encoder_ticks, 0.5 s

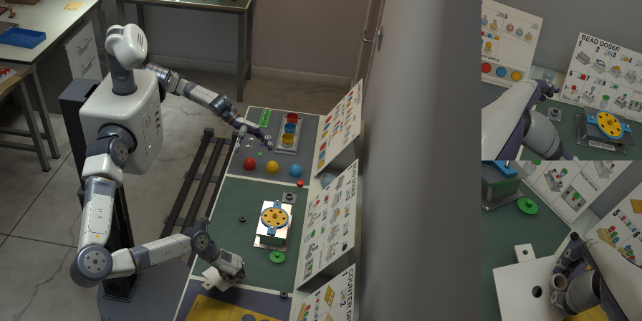R joints 23 69 -52 120 30 -50 51, 461 -292 63, 0 1 -100, 99 15 0, 21, tips 15 27 124, 24 63 125, 7 63 125, -10 41 57, -21 41 52. L joints -16 56 -3 137 33 -41 88, 448 199 212, 29 -75 -59, -93 -36 0, 96, tips 15 19 120, 21 -113 120, 4 -113 121, -13 -113 118, -28 -111 98. Torso joints 759. Base. Camera 667 -1271 1405, -14 75 -64, 98 19 2
2310,2832,1453,3408,2394,1478,2628,21,15,27,124,24,63,125,7,63,125,-10,41,57,-21,41,52,1867,2689,2011,3609,2426,1584,3051,96,15,19,120,21,-113,120,4,-113,121,-13,-113,118,-28,-111,98,759,0,0,2048

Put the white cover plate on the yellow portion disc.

2478,2659,1431,3373,2513,1337,2452,5,17,50,117,22,53,122,5,52,121,-10,43,56,-21,41,51,1867,2689,2011,3609,2427,1584,3051,96,15,19,120,21,-113,120,4,-113,121,-13,-113,118,-28,-111,98,759,0,0,2048
